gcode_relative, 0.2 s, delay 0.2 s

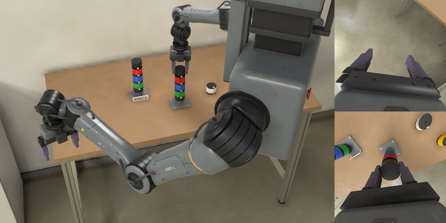R 476 -607 1019, 0 0 -100, -94 -33 0, 49. L 620 139 1164, 6 -5 -100, -56 -83 0, 94. Base. Camera -82 923 2198, 28 -70 -66, -93 -37 -1

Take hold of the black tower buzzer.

T1 G91 G1 X0.3 Y0.1 Z-0.1 A0.0 B0.0 C-23.6 S43.2
